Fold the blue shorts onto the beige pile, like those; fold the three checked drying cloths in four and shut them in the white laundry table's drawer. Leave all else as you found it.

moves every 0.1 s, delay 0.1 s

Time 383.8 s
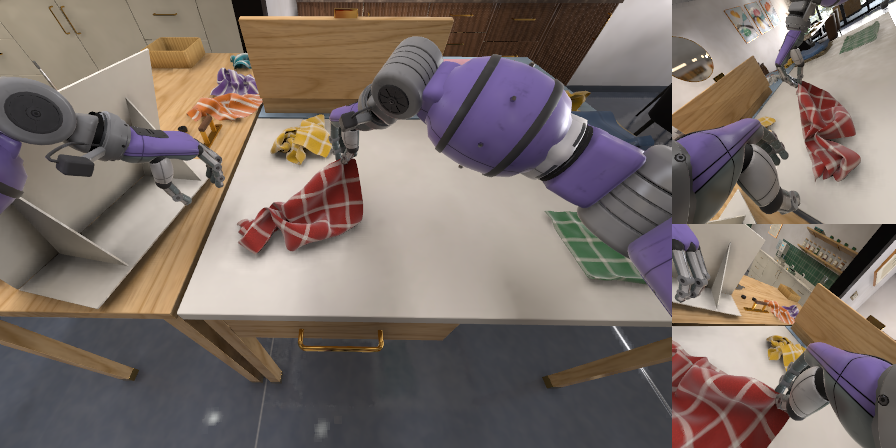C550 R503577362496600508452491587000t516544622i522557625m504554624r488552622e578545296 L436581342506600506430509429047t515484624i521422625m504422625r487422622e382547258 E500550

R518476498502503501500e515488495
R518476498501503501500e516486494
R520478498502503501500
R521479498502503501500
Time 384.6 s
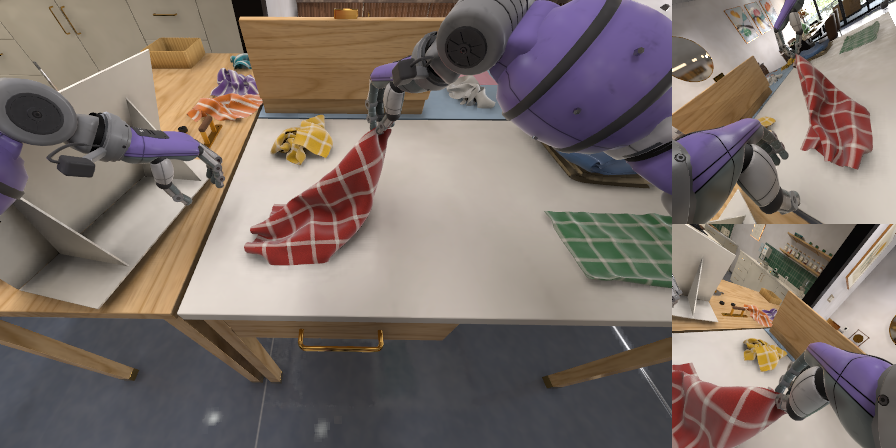C550 R519560361494599514460484590000t516544622i522557625m504554624r488552622e590538290 L436581342506600506430509429047t515484624i521422625m504422625r487422622e382547258 E500550

R525485498502503501500
R525486498502503501500
R523489498502503501500
R521491499
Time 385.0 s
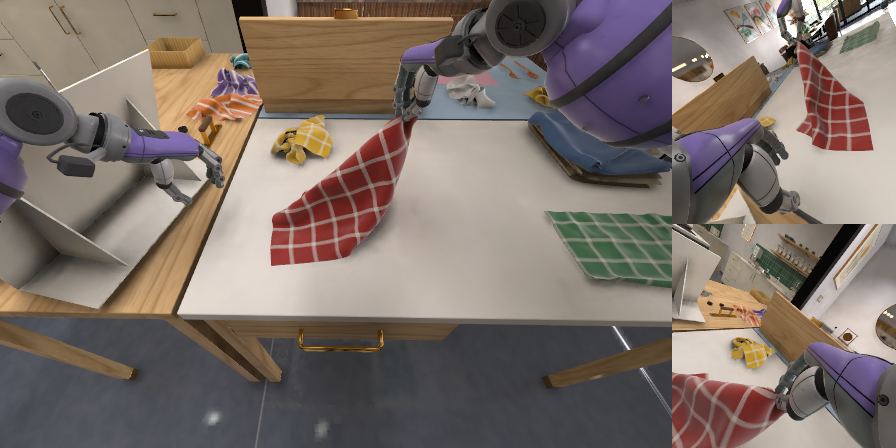C550 R530554360493598518464481591000t516544622i522557625m504554624r488552622e597536285 L436581342506600506430509429047t515484624i521422625m504422625r487422622e382547258 E500550

R516494499501502500500
R512496499
R506498500
hold
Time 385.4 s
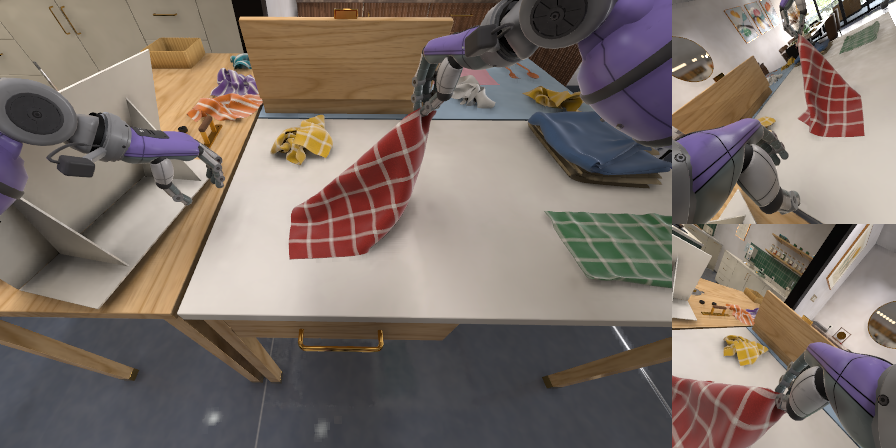C549 R536551360493598519466479592000t516544622i522557625m504554624r488552622e601535282 L436581342506600506430509429047t515484624i521422625m504422625r487422622e382547258 E500550

hold
hold
hold
hold
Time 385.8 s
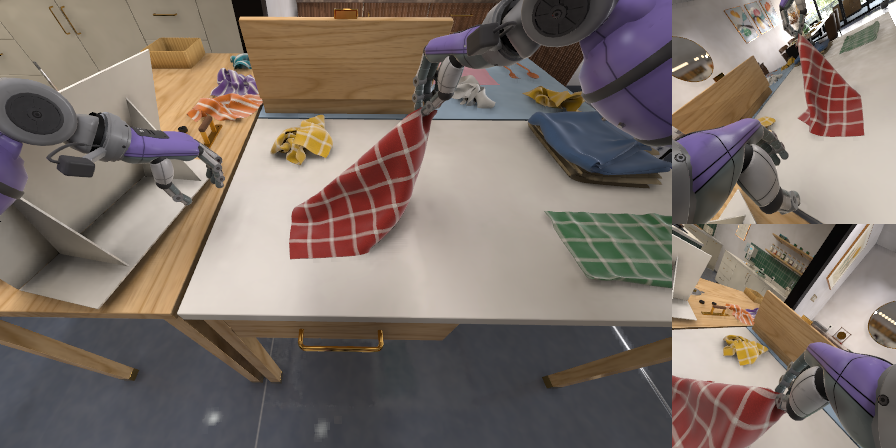C549 R536551360493598519466479592000t516544622i522557625m504554624r488552622e601535282 L436581342506600506430509429047t515484624i521422625m504422625r487422622e382547258 E500550

hold
hold
hold
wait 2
L503500505
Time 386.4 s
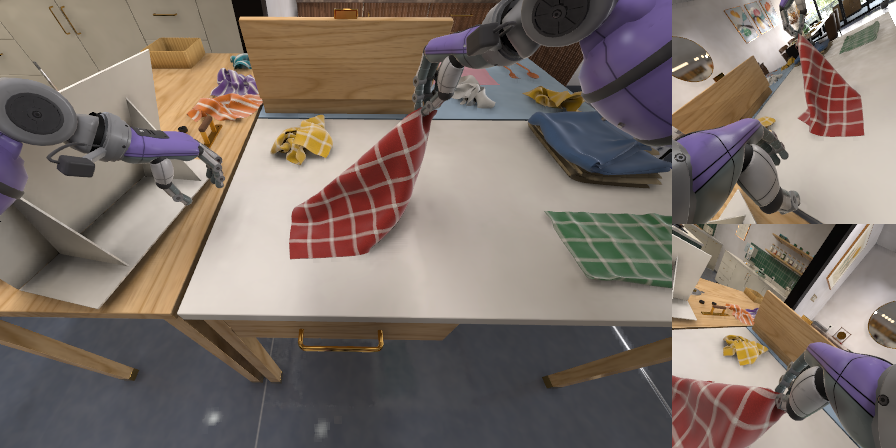C549 R536551360493598519466479592000t516544622i522557625m504554624r488552622e601535282 L436581342506600506430509429047t515484624i521422625m504422625r487422622e382547258 E500550

L506500511
R500500500 L509500517
L512500522500499500500
L516501528
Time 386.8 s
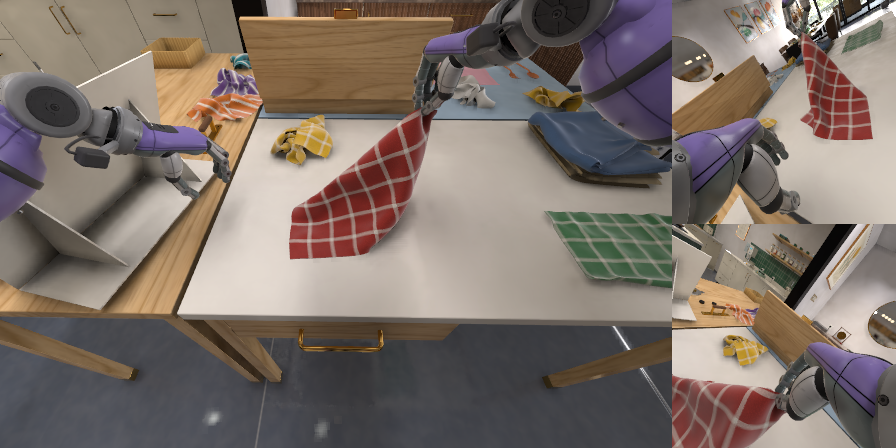C549 R536551360493598519466479592000t516544622i522557625m504554624r488552622e601535282 L439581347506600506430509429047t515484624i521422625m504422625r487422622e384549262 E500550

R500500500501501500500 L519501532500499501500
R500501500 L522502533500499501500
L523502531500498501500
R500501500 L524503529500498501500
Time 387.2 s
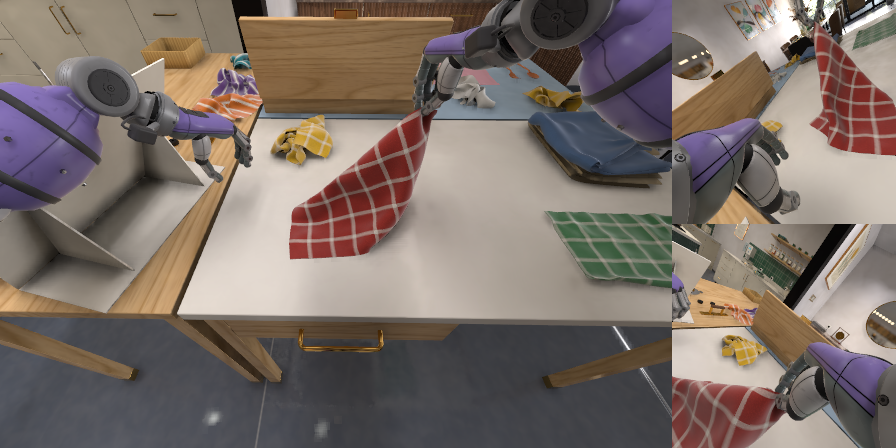C550 R536551360493598520467479592000t516544622i522557625m504554624r488552622e601535282 L447581359506600505431508428047t515484624i521422625m504422625r487422622e394551275 E500550

R500501500500501501500 L526504529500498501500
L529505527500498501500
R500501500500501500500 L531505524500497501500
R500501500500501500500 L533506519
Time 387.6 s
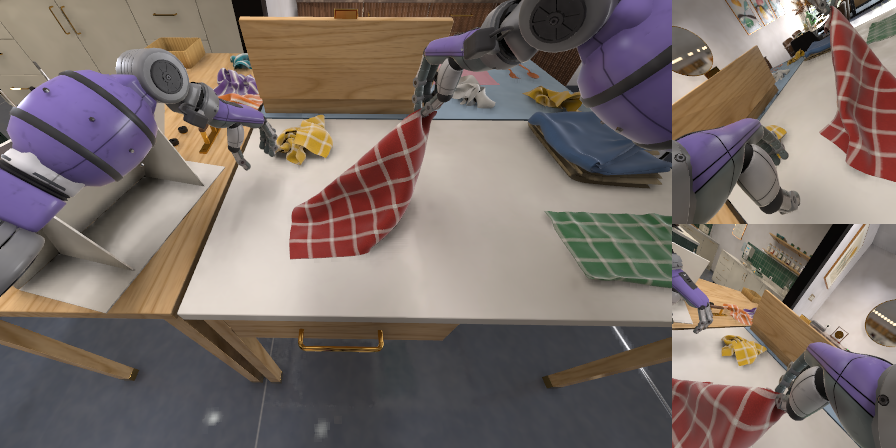C550 R536552360493598520468479592000t516544622i522557625m504554624r488552622e601536282 L459584372504600504433506426047t515484624i521422625m504422625r487422622e410552288 E500550

R500502500500502500500 L534507514500497501500
R500502500 L537509508500497501500e523500512
R500502500499501500500 L537510504500496501500e520501509
R499503500500502500500 L535514500500496501500
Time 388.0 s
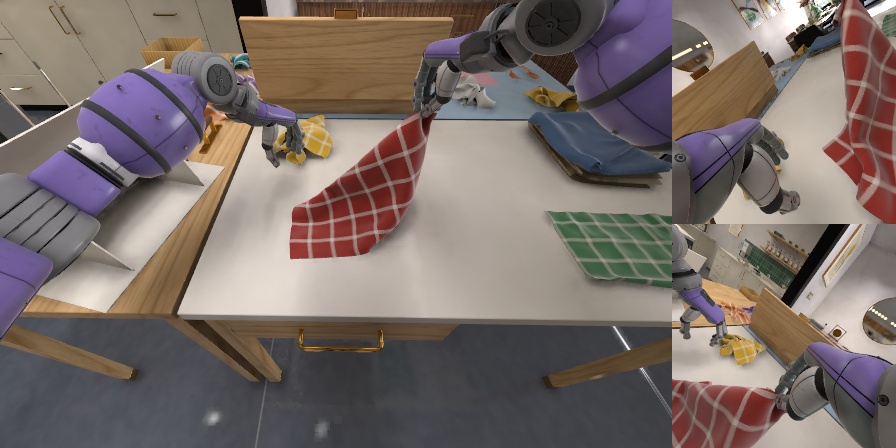C550 R536552360493598520470479593000t516544622i522557625m504554624r488552622e601536282 L472586376503600503436505423047t515484624i521422625m504422625r487422622e418551293 E500550

R499503500500502500500 L533517498500497501500
R499503500500502500500 L533520495499497501500
R499503500500502500500 L531521494499497500500r500501500
R498504500500502500500 L528520493499497500500t501496500i500503500m500501500
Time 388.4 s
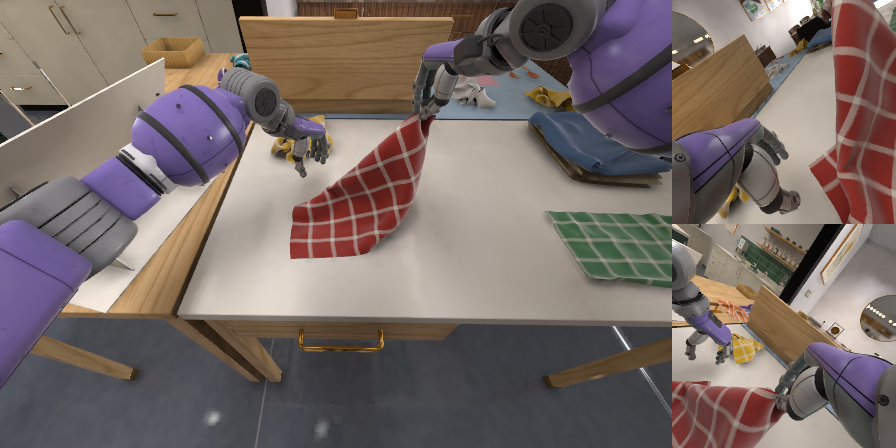C550 R536553360494598520473479594000t516544622i522557625m504554624r488552622e601536282 L486594375501600502440503420047t515484624i521422625m504422625r487422622e426554295 E500550

R499503500 L523517492t500499500i500501500
R499502500500501500500e500498500 L518512493500498500500t500496500i500502500
Re500498500 L512509494t500501500i499500500
L506505497500499501500
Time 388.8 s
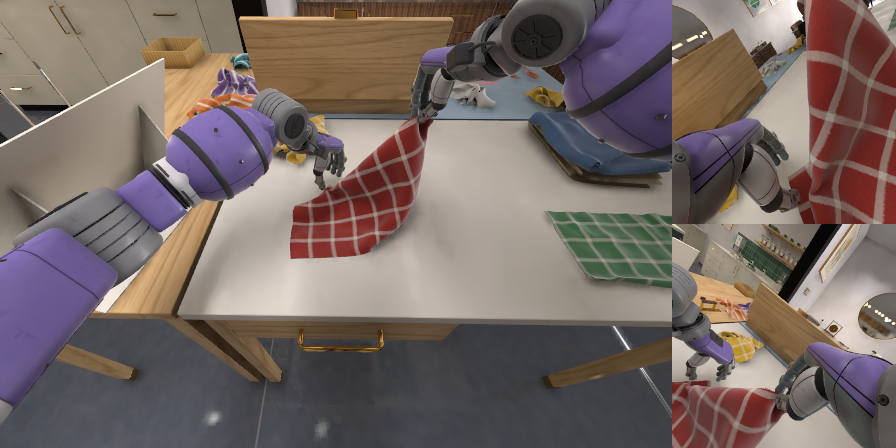C550 R536555360494598520474479594000t516544622i522557625m504554624r488552622e601537282 L495600372501600502443502418043t515481624i521424625m504423625r487423622e432558295 E500550

hold
L500499500500500500500
Li501500500
hold
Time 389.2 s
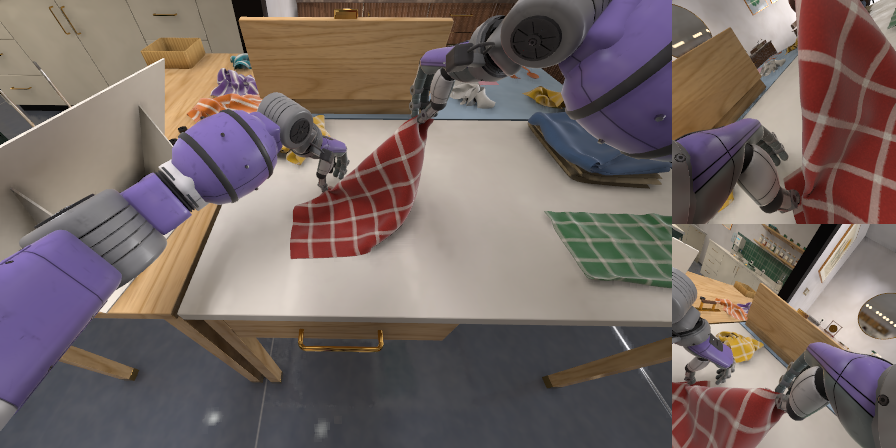C550 R536555360494598520474479594000t516544622i522557625m504554624r488552622e601536282 L496601372501600502443502418044t515483624i520424625m504423625r487423622e433559295 E500550

hold
L500501500
L500503500
L499505499
L499506498
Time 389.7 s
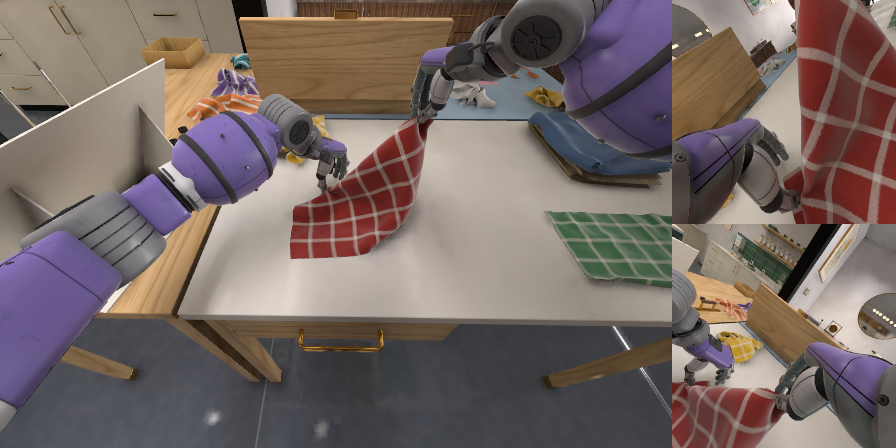C550 R536555360494598520474479594000t516544622i522557625m504554624r488552622e601536282 L496602371501600501443502418044t515483624i521424625m504423625r487423622e433559295 E500550

L498507496499500500500
L497508495
L496508494
L495508493
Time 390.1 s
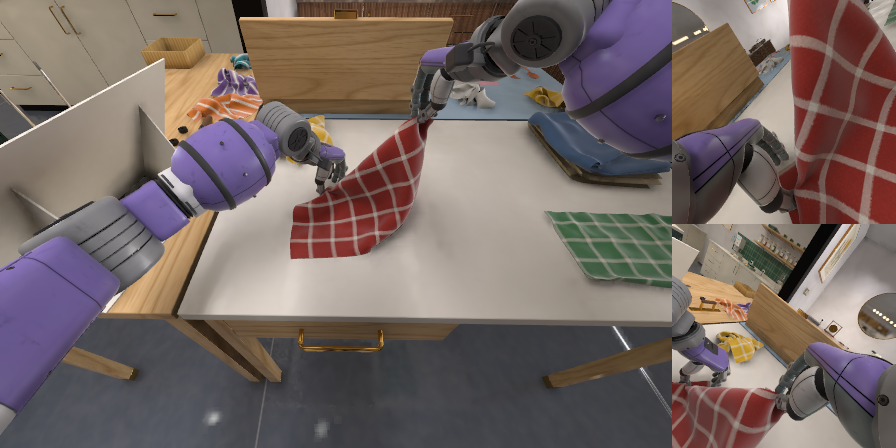C550 R536555360494598520474479594000t516544622i522557625m504554624r488552622e601536282 L495605370501600501443501418044t515483624i521424625m504423625r487423622e432560294 E500550

L496506495
L497506496
L499506498
L499506499i500501500m500501500r500501500
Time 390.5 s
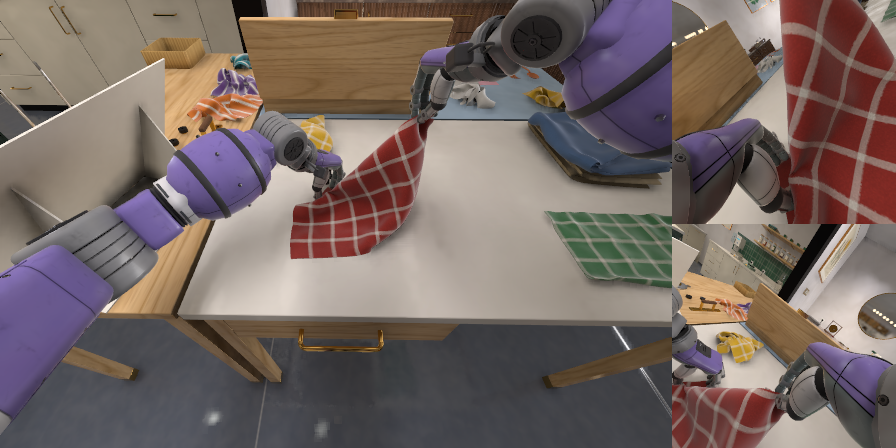C550 R536555360494598520474479594000t516544622i522557625m504554624r488552622e601536282 L494608368501600501443501418044t515483624i521424625m504423625r487423622e429562293 E500550

Lt500496500i500503500r500506500
L499503499t501490499i499506499m500502500
L499503498t501484497i499509498m500504499r500505500
L498503498t501483497i499509498m500505499r500503500
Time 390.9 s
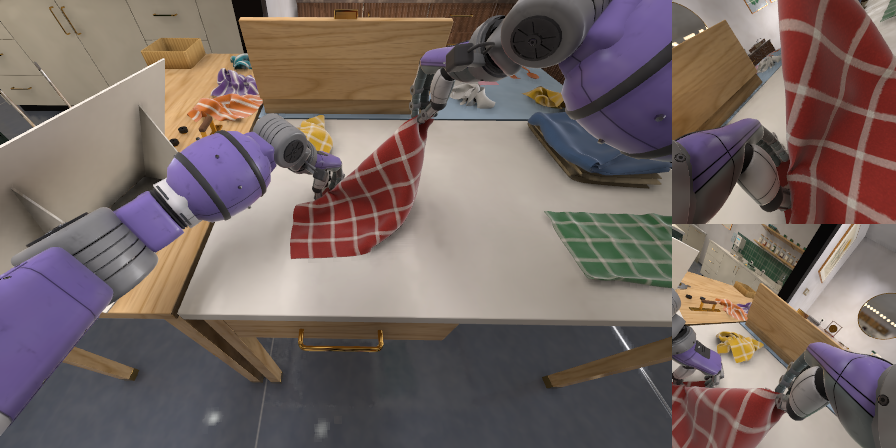C549 R536555360494598520474479594000t516544622i522557625m504554624r488552622e601536282 L494608368501600501443501418037t515478624i521427625m504425625r487428622e429563292 E500550

L498503498i500507499m500506499r500503500
L498502498t501493499i500506500m500505500r500504500
L498502498t500495499i500505500m500505500r500504500
L498502498t500496499i500505499m500504500r500505500
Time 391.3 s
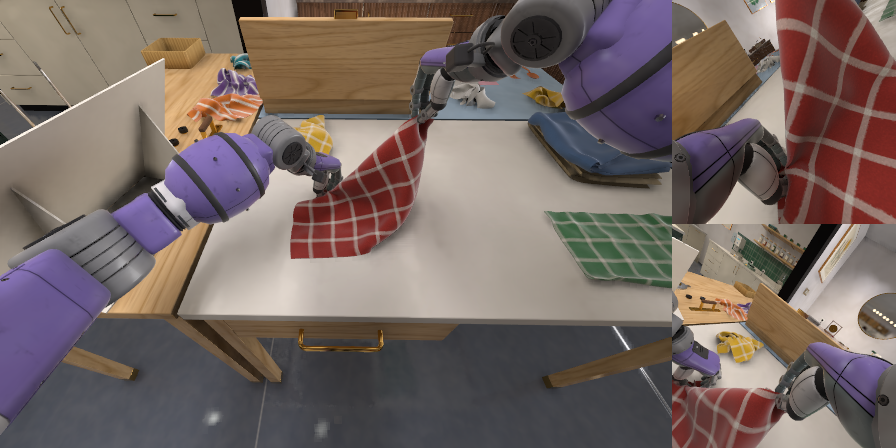C549 R536555360494598520474479594000t516544622i522557625m504554624r488552622e601536282 L493608367501600501443502418015t516463621i520436624m504431624r487432622e428563292 E500550

L498502498t500496499i500504499m500504500r500504500
L498502498t500498500i500503500m500503500r500504500
L498501498t500497500i500503500m500503500r500503500
L498501498t500497500i500503500r500503500
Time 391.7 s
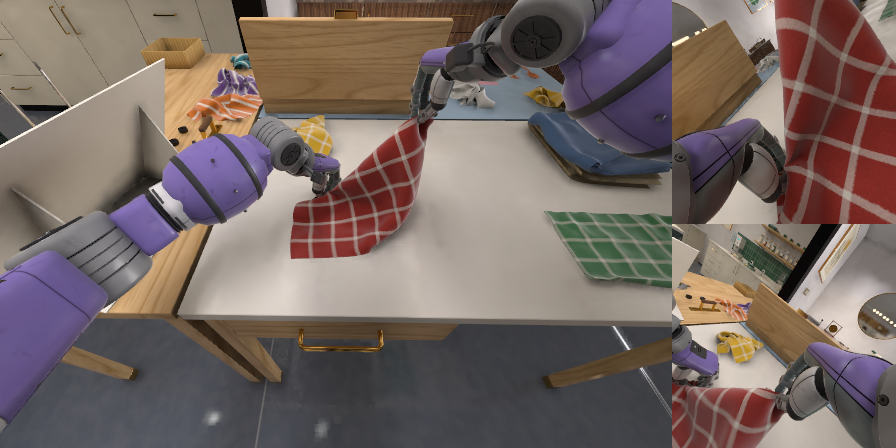C549 R536555360494598520474479594000t516544622i522557625m504554624r488552622e601536282 L492608366501600501443501418007t516460620i520440623m504436623r487437622e427564291 E500550

L498502498t500496499i500504499m500503500r500503500
L499502498t500496499i500504499m500503500
L499502498t500496499i500504499m500503500r500502500
L498502498t500496499i500504499r500502500
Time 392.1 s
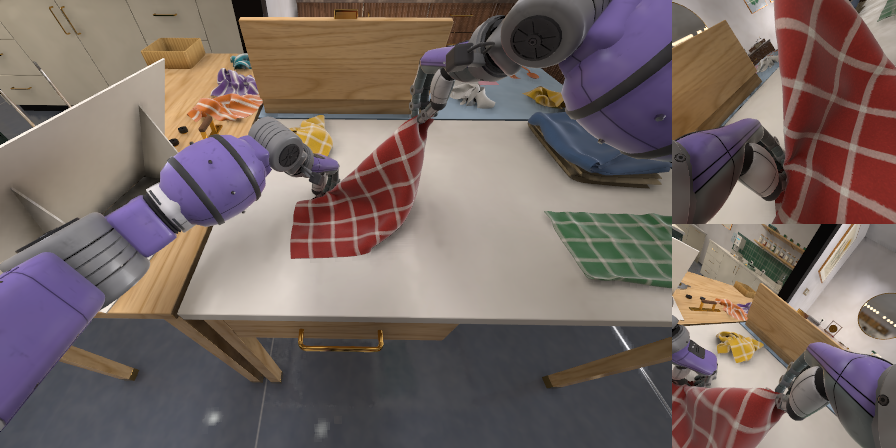C549 R536555360494598520474479594000t516544622i522557625m504554624r488552622e601536282 L492608366501600501443501418002t516458620i520442623m504439623r487440622e427564291 E500550

L498502498500500500500t500495499i500505499m500502500r500502500
L498502498m500502500
L498502498m500502500r500502500
L498502497t500494498i500506499m500502500r500502500
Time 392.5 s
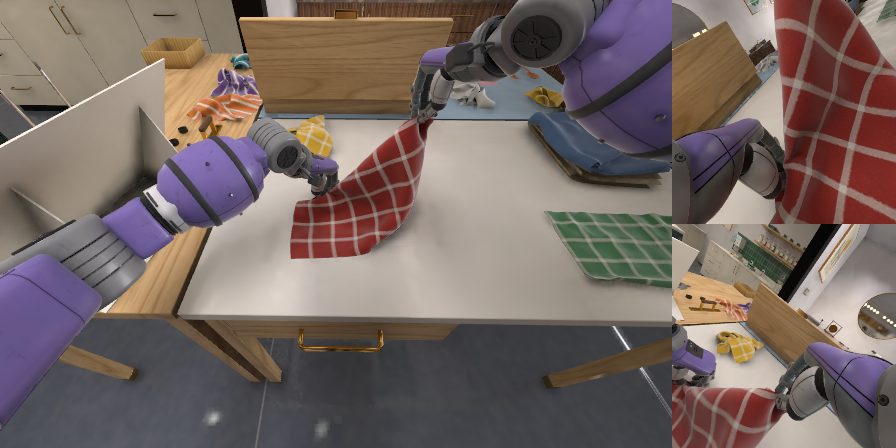C549 R536555360494598520474479594000t516544622i522557625m504554624r488552622e601536282 L492608365501600501443502418000t516457621i521442624m504441624r488442622e426564291 E500550

Lm500502500
L498502498i500507498
L498502498t500493498i500507498m500502500r500501500
L498503498r500502500
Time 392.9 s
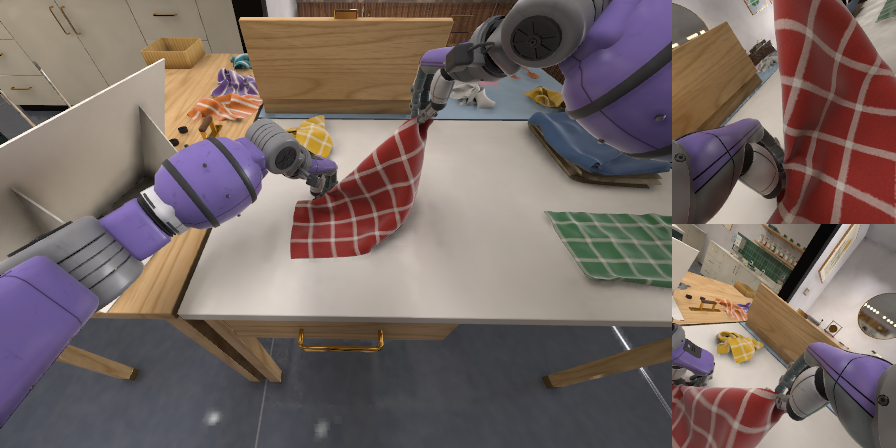C549 R536555360494598520474479594000t516544622i522557625m504554624r488552622e601536282 L491608364501600501443502418000t516457621i521443624m504442624r488444622e425564290 E500550

L499502498i499507498m500502500
Lt500492497i499508497m500503499r500502500
hold
Li500509497
hold
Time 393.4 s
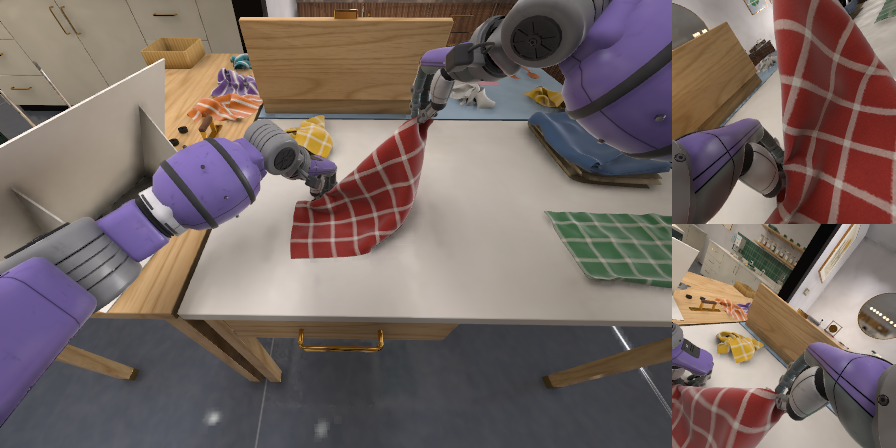C549 R536555360494598520474479594000t516544622i522557625m504554624r488552622e601536282 L491608364501600501443502418000t516457622i521443625m504444624r488447622e424564290 E500550

hold
L499497500e497496501
R499500500 L500492500e497494503
L500485500t501491496e497492503
R498499500 L500480500
R498498500500501500500 L498474500501499500500
